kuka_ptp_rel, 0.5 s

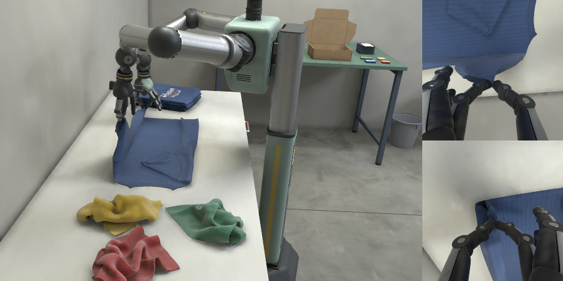R joints 96 18 -114 81 -68 8 -37, 585 -109 882, 0 0 -100, -99 -17 0, 0, tips 0 -5 145, 23 78 145, 0 11 146, -23 85 142. L joints 124 65 -123 120 -79 5 57, 469 363 1011, 11 3 -99, -10 100 2, 0, tips 0 9 146, 23 -77 146, 0 -9 147, -23 -77 145. Torso joints 756. Base. Camera -256 1768 1625, 23 -88 -41, -96 -27 5

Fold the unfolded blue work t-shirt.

R: PTP_REL {A1 0.50, A2 1.56, A3 -1.28, A4 4.02, A5 1.21, A6 -0.80, A7 -6.18}
L: PTP_REL {A1 0.43, A2 3.27, A3 -2.06, A4 8.40, A5 0.13, A6 -1.96, A7 2.84}
